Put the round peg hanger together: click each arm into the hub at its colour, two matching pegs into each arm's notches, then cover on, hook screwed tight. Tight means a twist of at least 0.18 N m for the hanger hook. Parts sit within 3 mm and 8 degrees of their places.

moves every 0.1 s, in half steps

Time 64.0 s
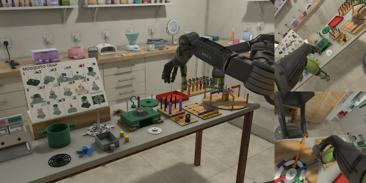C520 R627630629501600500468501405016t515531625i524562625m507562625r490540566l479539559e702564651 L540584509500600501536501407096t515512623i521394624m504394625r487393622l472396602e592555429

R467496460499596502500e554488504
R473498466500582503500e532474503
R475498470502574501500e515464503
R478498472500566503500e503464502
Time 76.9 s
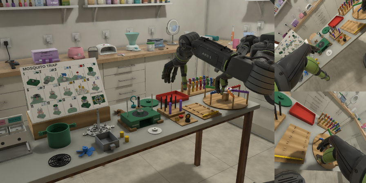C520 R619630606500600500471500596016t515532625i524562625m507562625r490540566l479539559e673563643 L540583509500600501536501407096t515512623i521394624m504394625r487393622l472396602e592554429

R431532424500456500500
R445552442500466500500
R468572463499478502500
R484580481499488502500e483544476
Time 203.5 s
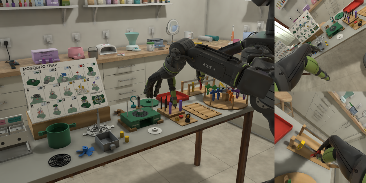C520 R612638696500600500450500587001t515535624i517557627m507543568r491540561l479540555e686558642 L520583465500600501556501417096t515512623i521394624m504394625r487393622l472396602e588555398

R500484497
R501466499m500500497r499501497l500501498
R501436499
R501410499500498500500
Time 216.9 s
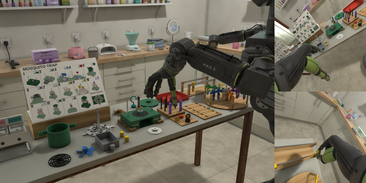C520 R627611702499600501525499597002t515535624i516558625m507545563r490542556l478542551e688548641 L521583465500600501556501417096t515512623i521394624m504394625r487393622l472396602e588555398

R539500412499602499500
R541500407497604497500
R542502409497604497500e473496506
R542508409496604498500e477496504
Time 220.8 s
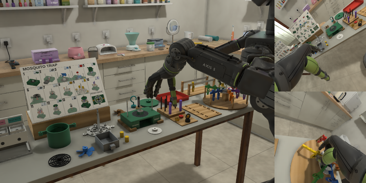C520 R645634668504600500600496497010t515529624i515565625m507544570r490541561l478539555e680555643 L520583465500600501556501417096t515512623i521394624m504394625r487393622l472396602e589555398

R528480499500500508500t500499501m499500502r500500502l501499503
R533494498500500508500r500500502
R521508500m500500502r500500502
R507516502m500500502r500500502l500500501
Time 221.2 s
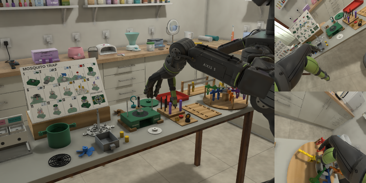C520 R650632668498600500600502497012t515528625i515565626m506544572r490541564l479538558e688554642 L521583465500600501556501417096t515512623i521394624m504394625r487393622l472396602e589555398

R503522500m500500502r500500502l500500501
R503524500m500500502
Rl500501501
Rt500499500m500500501
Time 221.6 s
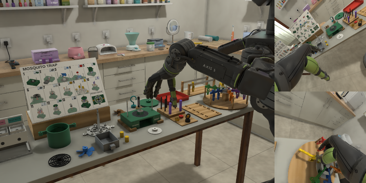C520 R650632668497600501600503497010t515530624i515565626m506544574r490541566l478539559e688555642 L520584464500600501556501417096t515512623i521394624m504394625r487393622l472396602e589555398

R507522502497500497500t500498500
hold
R506514500
R506500500
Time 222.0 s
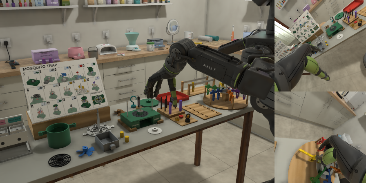C520 R650633668497600501600503497011t515528624i515565625m506544574r490541566l478539559e689555641 L521584464500600501556501417096t515512623i521394624m504394625r487393622l472396602e589555398

R500488503499496496500t500499501
R490476504499490496500
R473472506499472499500t500501500
R453480513500448500500
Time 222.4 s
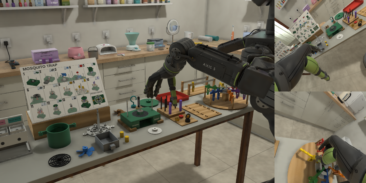C520 R648629669498600500600502507012t515527625i515565626m506544574r490541566l478539559e688554642 L521583465500600501556501417096t515512623i521394624m504394625r487393622l472396602e589555398

R435488520500426500500e470488505
R419494527500408500500e466488507
R409498530501398499500e474486504
R408500531501392499500
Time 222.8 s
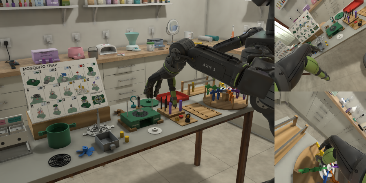C520 R631627675500600499575501566012t515528624i515565625m506544574r490541566l478539559e682551643 L520584465500600501556501417096t515512623i521394624m504394625r487393622l472396602e589555398

R406498533500390500500
R405498531500392503500
R409500530500394503500e497496500
R413502529501396501500e497492500
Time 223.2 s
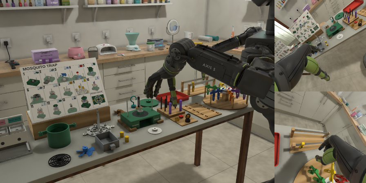C520 R611628681501600499504501600012t515528624i515565625m506544574r490541566l478539559e680551643 L520583465500600501556501417096t515512623i521394624m504394625r487393622l472396602e588555398

R422504527501410504500
R436512522501428504500
R459518515500452503500
R483522507500476503500
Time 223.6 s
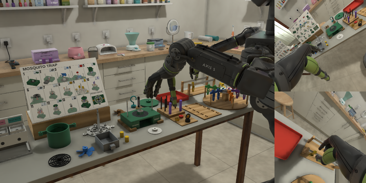C520 R597630686501600500452501588012t515528624i515565625m506544574r490541566l478539559e676551644 L520583465500600501556501417096t515512623i521394624m504394625r487393622l472396602e588555398

R497518503500492503500
R501508501
hold
hold
hold
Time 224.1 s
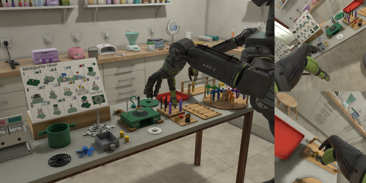C520 R596633686500600500448500586012t515528624i515565625m506544574r490541566l478539559e675552644 L520583465500600501556501417096t515512623i521394624m504394625r487393622l472396602e588555398

hold
R503510500
R504520502500502500500
R503522500
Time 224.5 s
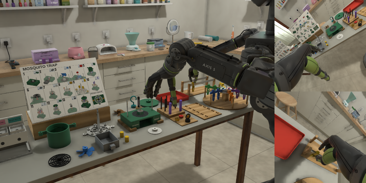C520 R596636687500600500449500586012t515528624i515565625m506544574r490541566l478539559e675553644 L520583465500600501556501417096t515512623i521394624m504394625r487393622l472396602e588555398

R500518500
R501512499
hold
hold
Rt500505500i500495500
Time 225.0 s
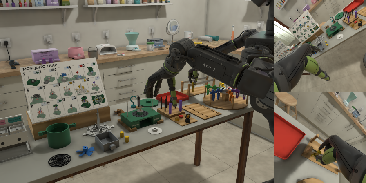C520 R596638686500600500449500586012t515528624i515565625m506544574r490541566l478539559e674555644 L520583465500600501556501417096t515512623i521394624m504394625r487393622l472396602e588555398

hold
Ri501494500
Rt500504500i501494500
Rt500504500i501494500
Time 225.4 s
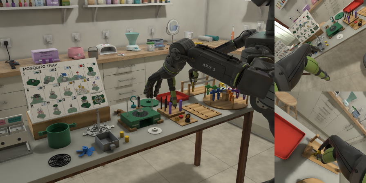C520 R596638686500600500449500586004t515533624i516559626m506544574r490541566l478539559e674555644 L520583465500600501556501417096t515512623i521394624m504394625r487393622l472396602e588555398

Rt500504500i500499500
Rt500503499i500495498
Rt500507497i501490496m500500498r500500498l501500498
Rt501511496i502486495m500500497r500500497
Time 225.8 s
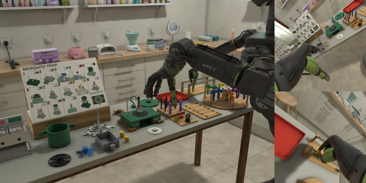C520 R596638686500600500449500586002t515534624i516558626m506544574r490541565l479539559e674555644 L520583465500600501556501417096t515512623i521394624m504394625r487393622l472396602e588555398

Rm500500497l501500497
Rt501510497m500500497r500500497
R501498499m500500497r500500497l501500498
Rm500500497r500500497l500500498
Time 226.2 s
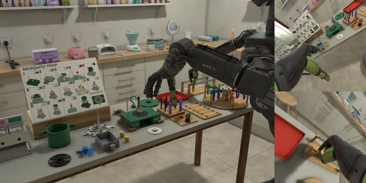C520 R596638687500600500449500586001t515535624i516558626m506544569r490540561l479539555e674555644 L520583465500600501556501417096t515512623i521394624m504394625r487393622l472396602e588555398

hold
Rm500500497r500500497l500500498
R501496499
R501482499m500500497r500501497l500501498
R501462499
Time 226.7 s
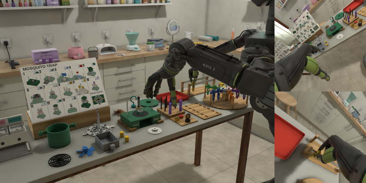C520 R596636687500600500449500586001t515535624i516557626m507544566r490541558l479540553e674554644 L520583465500600501556501417096t515512623i521394624m504394625r487393622l472396602e588555398

R501430499m500500497l500501499e519468497
R504406499500504500500i502488496r499501499l500501499
R513404496500518500500
R530420495500536500500
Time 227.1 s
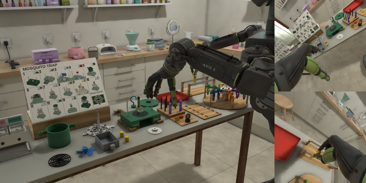C520 R598617686500600500457500591002t515535624i516557626m507544563r490542556l478541551e679548643 L520583465500600501556501417096t515512623i521394624m504394625r487393622l472396602e588555398

R551444492500566500500m500501499r500502499l500501499
R571466490500594500500e501486499
R583484488501608499500e490488501
R586496488500612497500e483494502
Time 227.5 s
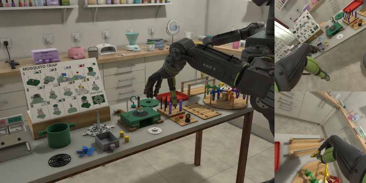C520 R614611684499600500525500597002t515535624i516557626m507545563r490543556l478542551e682545642 L520583465500600501556501417096t515512623i521394624m504394625r487393622l472396602e588555398

R587500487499616499500e479500503
R589500488500616497500e483500502
R589502488500614497500e489506502
R587508487500612497500e494514502
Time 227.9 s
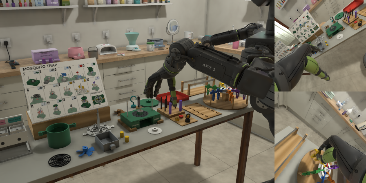C520 R632612681499600500589501546002t515535624i516557626m507545563r490544556l478542551e679546643 L520583465500600501556501417096t515512623i521394624m504394625r487393622l472396602e588555398

R576524489500598497500e499514501
R561544491501578499500
R539566495500548500500
R517578498499522499500
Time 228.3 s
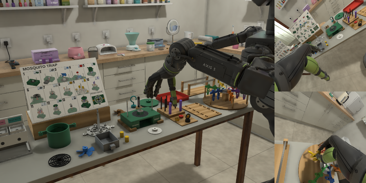C520 R643623680500600500600500499002t515535624i516557626m507545563r490544556l478542551e679550643 L521583465500600501556501417096t515512623i521394624m504394625r487393622l472396602e589555398

R504564499
R500544500500500500500
R500520500
hold
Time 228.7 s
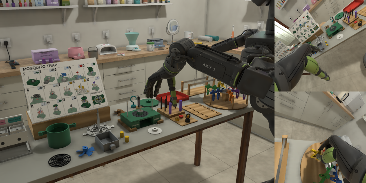C520 R643631680500600500600500498002t515535624i516557626m507545563r490544556l478542551e676554644 L520583465500600501556501417096t515512623i521394624m504394625r487393622l472396602e589555398

R501498499
hold
hold
R504500499
R510502499
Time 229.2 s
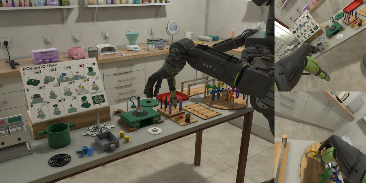C520 R643631680500600500600500498002t515535624i516557626m507545563r490544556l478542551e677554644 L520583465500600501556501417096t515512623i521394624m504394625r487393622l472396602e589555398

R511506498
R510510499500500497500
R507514499
R501514499
